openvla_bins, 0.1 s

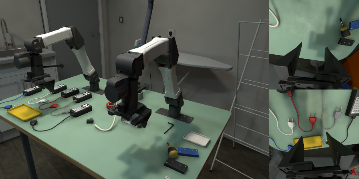R -470 -4 1116, -2 93 37, 83 22 -52, 75. L 8 125 794, -1 91 41, 80 26 -54, 75. Camera 540, 0 -93 -38

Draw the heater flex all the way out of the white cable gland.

128 128 128 128 128 128 255 129 128 130 127 131 130 255
